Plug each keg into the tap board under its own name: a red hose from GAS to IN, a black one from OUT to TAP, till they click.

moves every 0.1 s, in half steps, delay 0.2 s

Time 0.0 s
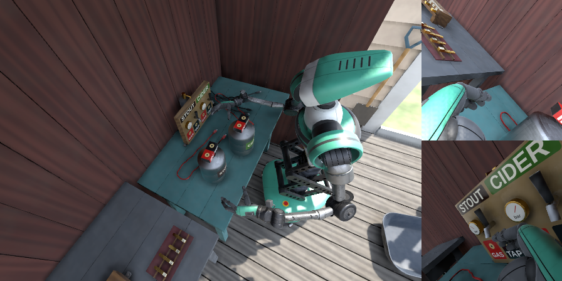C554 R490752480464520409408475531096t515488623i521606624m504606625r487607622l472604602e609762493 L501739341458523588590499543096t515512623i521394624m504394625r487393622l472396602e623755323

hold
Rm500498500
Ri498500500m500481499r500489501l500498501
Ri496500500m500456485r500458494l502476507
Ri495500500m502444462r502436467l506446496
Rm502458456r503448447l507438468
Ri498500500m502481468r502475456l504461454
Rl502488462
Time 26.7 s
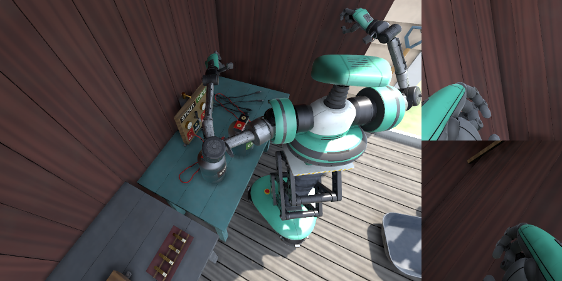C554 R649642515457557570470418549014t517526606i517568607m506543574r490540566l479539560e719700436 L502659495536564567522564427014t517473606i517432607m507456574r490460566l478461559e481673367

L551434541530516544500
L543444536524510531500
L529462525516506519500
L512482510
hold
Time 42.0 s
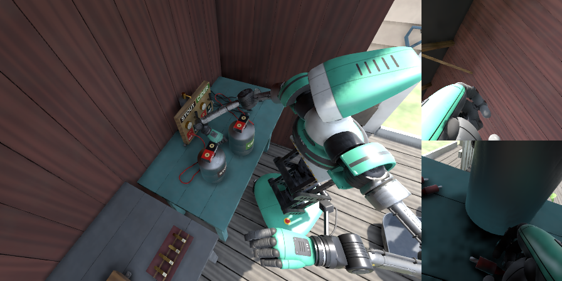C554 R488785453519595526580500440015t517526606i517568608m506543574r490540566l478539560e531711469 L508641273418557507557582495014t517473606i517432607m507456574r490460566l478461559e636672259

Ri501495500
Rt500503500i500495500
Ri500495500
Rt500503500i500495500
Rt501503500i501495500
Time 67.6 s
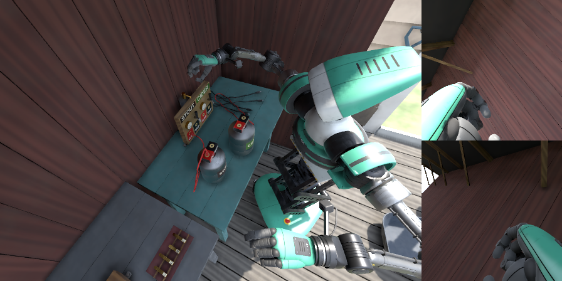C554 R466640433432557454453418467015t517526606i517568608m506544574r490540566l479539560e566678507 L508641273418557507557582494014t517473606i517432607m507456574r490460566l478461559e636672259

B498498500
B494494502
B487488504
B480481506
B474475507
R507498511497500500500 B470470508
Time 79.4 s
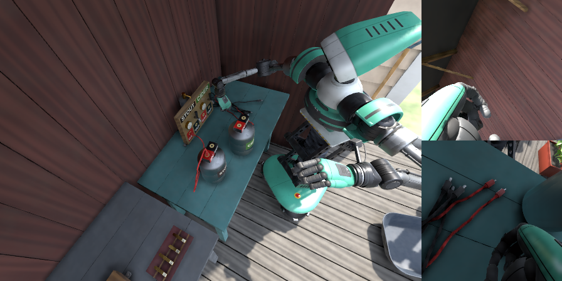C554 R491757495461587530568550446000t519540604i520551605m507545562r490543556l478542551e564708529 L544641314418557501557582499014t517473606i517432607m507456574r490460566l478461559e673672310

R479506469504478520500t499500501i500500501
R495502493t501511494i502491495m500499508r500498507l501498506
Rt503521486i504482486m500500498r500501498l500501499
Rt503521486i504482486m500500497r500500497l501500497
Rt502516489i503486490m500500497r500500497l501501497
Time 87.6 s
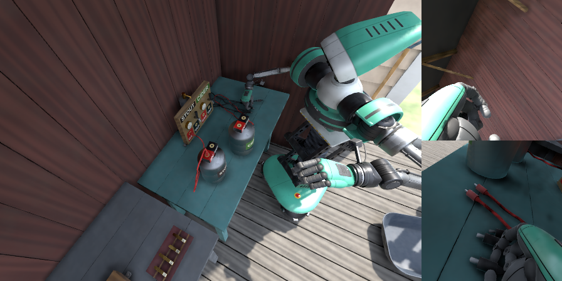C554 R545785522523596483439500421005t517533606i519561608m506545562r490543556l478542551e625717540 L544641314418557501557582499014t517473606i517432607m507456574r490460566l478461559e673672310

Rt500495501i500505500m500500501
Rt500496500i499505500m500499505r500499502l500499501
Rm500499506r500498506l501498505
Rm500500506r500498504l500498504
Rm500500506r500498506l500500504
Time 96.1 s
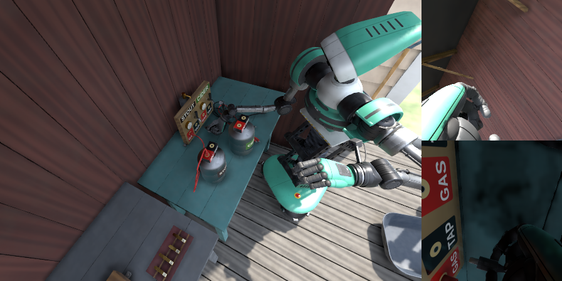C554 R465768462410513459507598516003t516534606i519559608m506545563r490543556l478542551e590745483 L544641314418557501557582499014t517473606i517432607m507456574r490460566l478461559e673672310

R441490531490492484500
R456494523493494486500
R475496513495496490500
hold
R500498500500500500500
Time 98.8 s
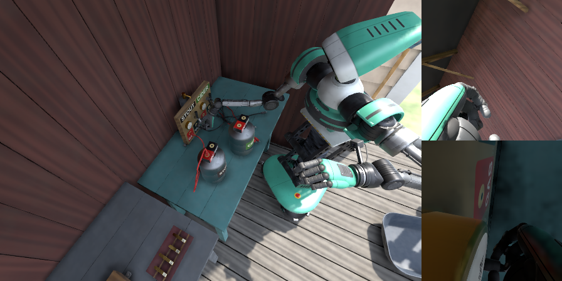C554 R449767470415521452519598509002t513536605i518559608m506545563r490543556l478542551e569736487 L545641313418557501557582499014t517473606i517432607m507456574r490460566l478461559e673672310

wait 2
R474486515498502496500
R471484515497502492500
R469482518495502493500
R466482518498502496500
hold
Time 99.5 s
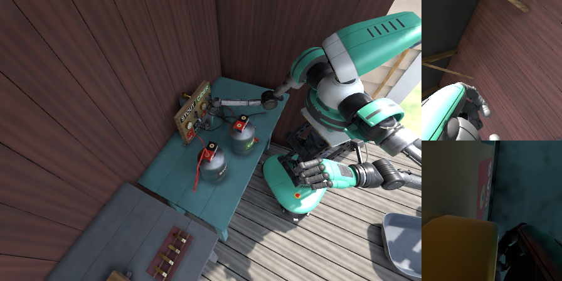C554 R448767470415524452524597506001t511536604i518560608m506545563r490543556l478542551e566734487 L545641314418557501557582499014t517473606i517432607m507456574r490460566l478461559e673672310

R470484516502502501500
hold
hold
R477488515
R484490513
R491494511
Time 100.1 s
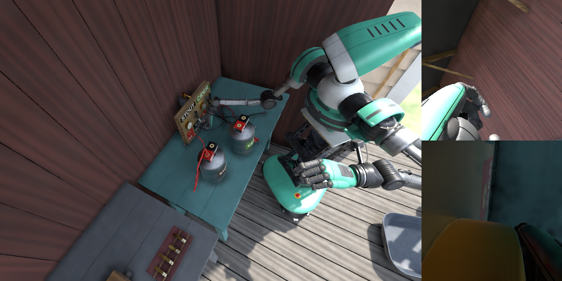C554 R448767470415524453525597504001t511537603i518560608m506545563r490543556l478542551e566734487 L545641313418557501557582499014t517473606i517432607m507456574r490460566l478461559e673672310

R495498509
hold
hold
hold
R487494512
R481492513
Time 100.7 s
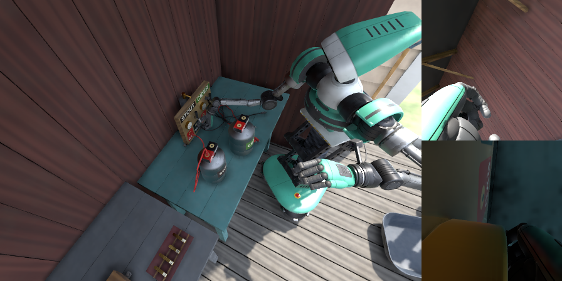C554 R448767470415524453525597505001t511537604i519560608m506545563r490543556l478542551e567734486 L544642314418557501557582499014t517473606i517432607m507456574r490460566l478461559e673672310

R476490516
R470488516
hold
R473488516
hold
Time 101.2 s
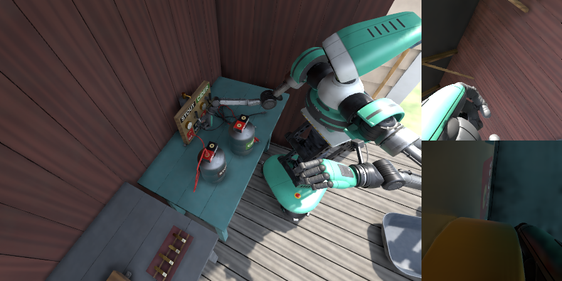C554 R448767470416525452526597505001t511537603i518560608m506545563r490543556l478542551e565733486 L545641313418557501557582499014t517473606i517432607m507456574r490460566l478461559e673672310

hold
R472488518
R469486518
R467486520
R467486520
hold
R469486521
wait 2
R465484523
R462482523
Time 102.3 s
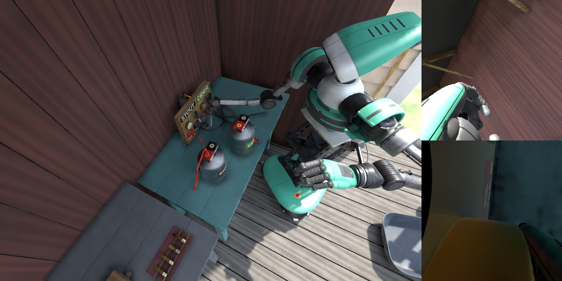C554 R447767470416525452526596504000t510538603i518560608m506545563r490544557l478542551e565733486 L545641313418557501557582499014t517473606i517432607m507456574r490460566l478461559e673672310

hold
hold
R465484523t511520489i506473481
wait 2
R473488519
R481490516
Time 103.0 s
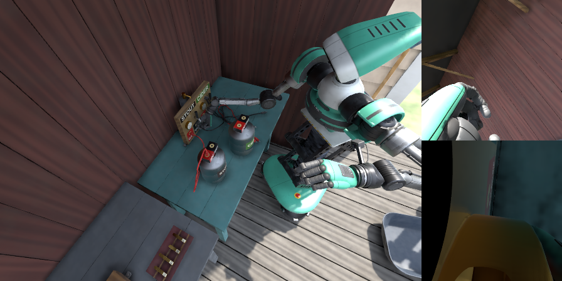C554 R447767470416525452526596505000t509538602i518560608m506545563r490544557l478542551e564732486 L545641313418557501557582499014t517473606i517432607m507456574r490460566l478461559e673672310

R487494512e498498511
R494496510
R494496510
hold
hold
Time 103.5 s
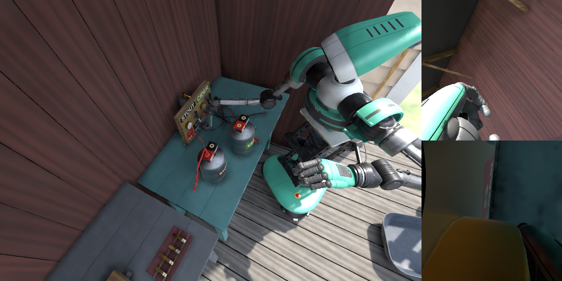C554 R447767470415525453525597505000t510537603i518560609m506545563r490543556l478542551e566734488 L544642314418557501557582499014t517473606i517432607m507456574r490460566l478461559e673672310

R484494513
R478492513
R473490516
R469488518
hold
R470488516
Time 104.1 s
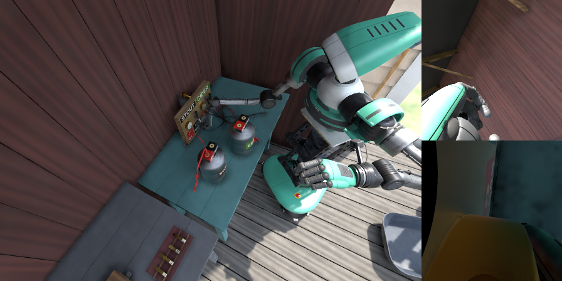C554 R447767470416525452526596505000t510538602i518560609m506545563r490543556l478542551e564733487 L545641313418557501557582499014t517473606i517432607m507456574r490460566l478461559e673672310

hold
hold
R469488518
R467486520
R466486521
R465484523
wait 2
R473488519
R481490516
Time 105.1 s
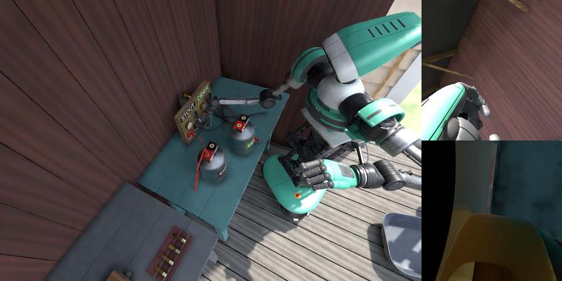C554 R447767470416525452526596505000t509538602i518560608m506546563r490544556l478542551e564732487 L546641313418557501557582499014t517473606i517432607m507456574r490460566l478461559e673672310

R488494511
R494496510
R494496510
hold
hold
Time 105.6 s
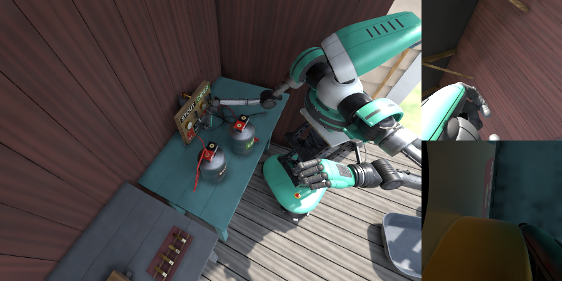C554 R447767470415525453525597505000t510538603i518560609m506546563r490543556l478542551e566734487 L544642314418557501557582499014t517473606i517432607m507456574r490460566l478461559e673672310

R495496512
R498494514
R500494516
R500494518
hold
Rt510522486i506473479
hold
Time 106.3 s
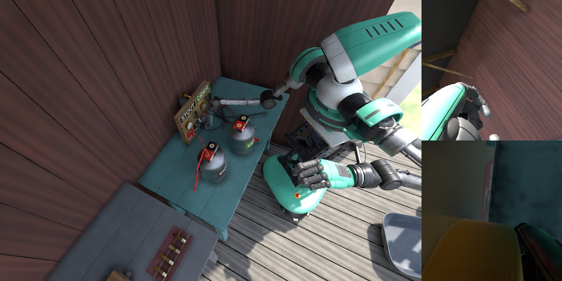C554 R448767471416525452525597505001t510537604i518560609m506546563r490543556l478542551e566734488 L544642313418557501557582499014t517473606i517432607m507456574r490460566l478461559e673672310

R498494514
hold
R497494516
R492494519
R488492524
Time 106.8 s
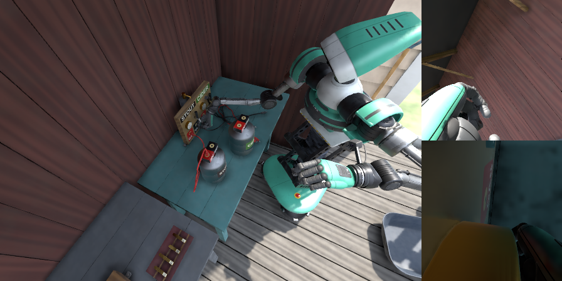C554 R448767471416525452525597505001t510537604i518560610m506546563r490543556l478542551e567734488 L544642313418557501557582499014t517473606i517432607m507456574r490460566l478461559e673672310

R482492527
R480492530
R480492530
hold
hold
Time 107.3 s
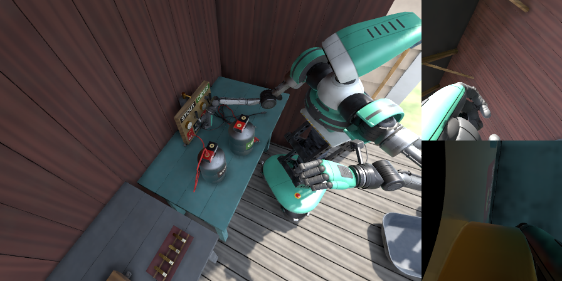C554 R447767472416525452526597505000t509537603i518560610m506546563r490543556l478542551e565733488 L545642313418557501557582499014t517473606i517432607m507456574r490460566l478461559e673672310

hold
R489494516
R492494512
R498494506
R502494501
hold
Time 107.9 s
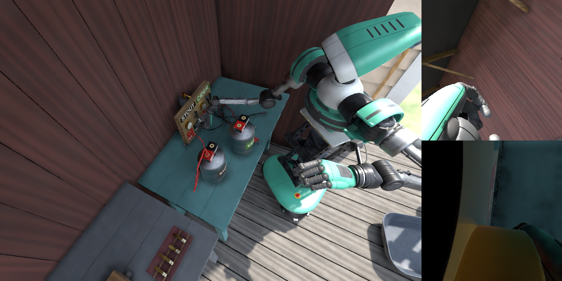C554 R447767472416525452526597505001t510537604i518560610m506546563r490543556l478542551e566733488 L544642314418557501557582499014t517473606i517432607m507456574r490460566l478461559e673672310

hold
hold
R503496500
R505498497
hold
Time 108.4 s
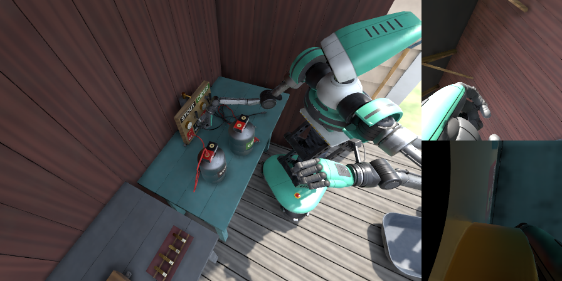C554 R447767471416525452525597505001t511537604i518560610m506546563r490543556l478542551e566734488 L544642314418557501557582499014t517473606i517432607m507456574r490460566l478461559e673672310

hold
hold
R503498500500500500500
hold
hold
hold
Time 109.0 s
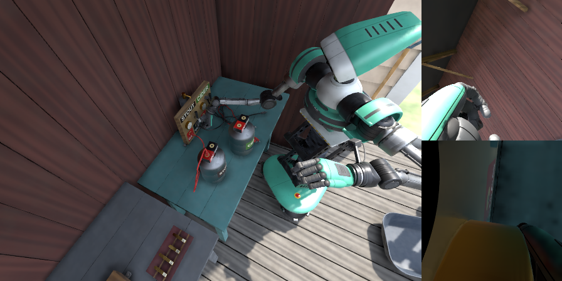C554 R447767471416524452525597506001t511537604i519560610m506546563r490543556l478542551e566734488 L544642314418557501557582499014t517473606i517432607m507456574r490460566l478461559e673672310

Rt509521487i506474480
Rt508513494i503483488m500499504r500500503l501499502
Rt506499502i500497496m500498507r500496505l501498505
Rt505492502i499505498m500500508r500499507
Rt506492502i499505497m500500506r500499506l500499505
Rt504492501i499504498m500500505r500500506
Rt502497501i500502499
